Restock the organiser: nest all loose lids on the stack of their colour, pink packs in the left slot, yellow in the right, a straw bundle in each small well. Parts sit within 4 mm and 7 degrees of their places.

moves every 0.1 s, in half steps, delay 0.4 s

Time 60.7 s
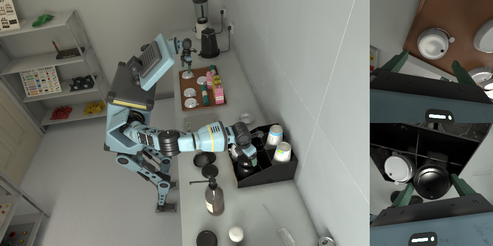C545 R543758438517598511552500414094e457703425 L461779688481598491542500409110e394729686

R496534496
R496538496
R498534500e501524490
R498528500e499524490
R500520498
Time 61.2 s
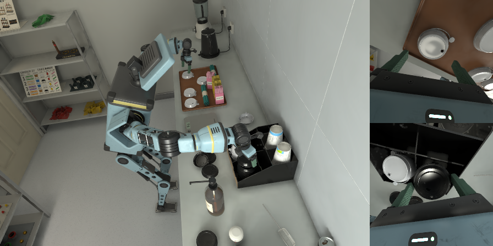C545 R543761438518598511552500414094e457704424 L461779688481598491542500409110e394729686

R500512500
R500508502498500500507
hold
R500502500500500500500
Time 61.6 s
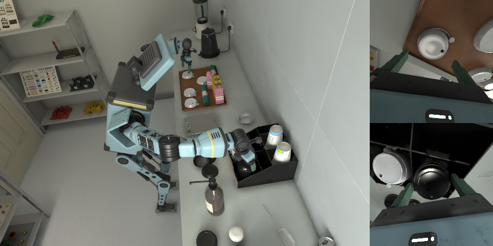C545 R542769437518598511552500414094e456709422 L461780688481598491542500409110e394729686

hold
hold
hold
R500492500 L502506500500500500497
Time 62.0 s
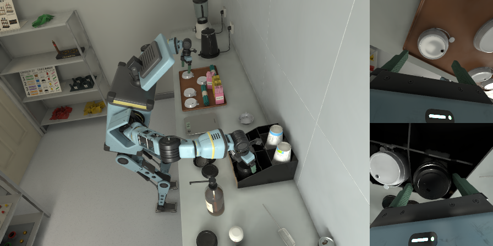C545 R542771437518598510552499414102e456710422 L461779688481598491542500409110e394729686

R500484502 L502516500
R491470505 L500526500
R477462512500502502500 L500534500500500500497
R454454521499504506500 L500540500
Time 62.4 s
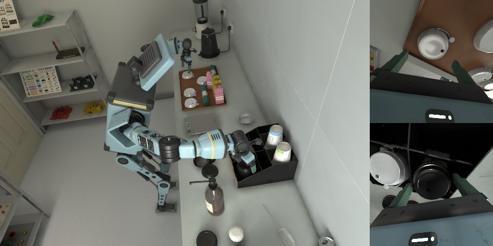C545 R542771437518598510552499414102e456710421 L461780688481598491542500409110e394729686

R434452531499506508503 L500540502500502500500
R417454542497506508500 L500532502
R404458548497506508503e453484467 L500522500
R400458550497508510500e457488471 L500514498
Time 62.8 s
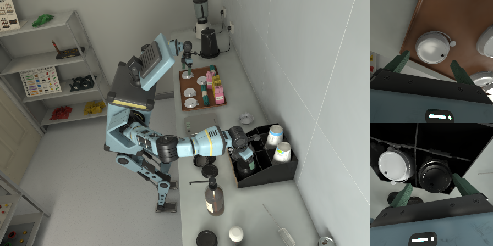C545 R539764439518598510551500414102e454707420 L461786688481598491542500409104e394729686

R400458550497508512503e464496476 L500508500500500498497
R400456552495508510500e470498481
R400458552495508510500 L500502500500500500497
R398458552497508510500e481496490
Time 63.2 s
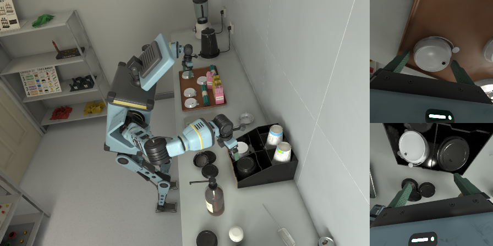C545 R520754449513599507546501411107e444701414 L461792688481598491541500409104e395729686

R400460550497508510500 L500500500500500500497
R411464545497508510500
R424470538497506510500 L500500500500500500497
R445478528497504508500
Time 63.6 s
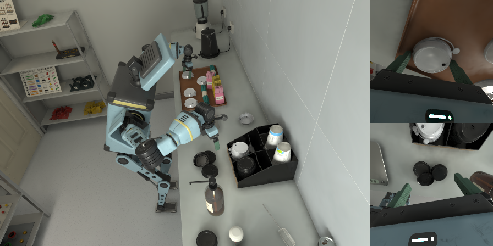C545 R499744460507600503541500409110e437700409 L461793688481598491541500409098e395729686

R466486519e504500502
R483494508e506508501
hold
hold
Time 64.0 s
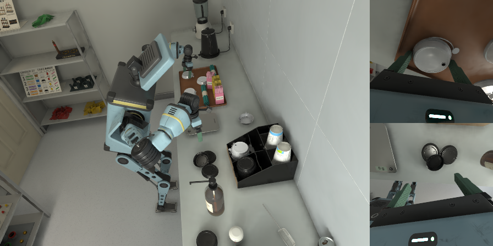C545 R481737469502600500536500407110e434698409 L461793688481598491541500409093e395729686

L498500500500500500497
L498500500500500500496
L500500500500500500509
L502500500500500500497
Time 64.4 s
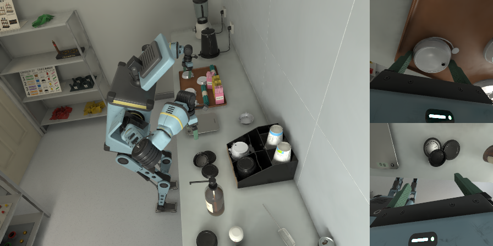C545 R477736471500600500536500407110e434698409 L461793688481598491541500409092e395729686

hold
L500500500
hold
hold
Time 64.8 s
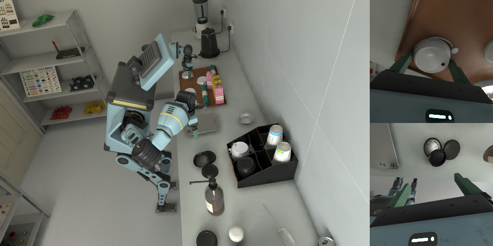C545 R477736471500600500536500407110e434698409 L461793688481598491541500409091e394729686

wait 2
R511502495 L500492500
R525508489 L500482498
R547516477 L503468486
R566524467500498500497 L507454473
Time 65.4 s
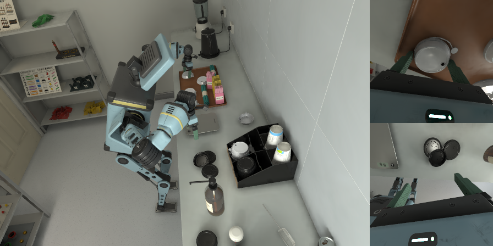C545 R477736471500600500536500407110e434698409 L461793688481598491541500409088e395729686

R583528457500496500500 L515442453
R594532452500496500500 L523436434500500502500
R598534450500496498500e530508517 L533432419
R598536448498496498497 L540432410
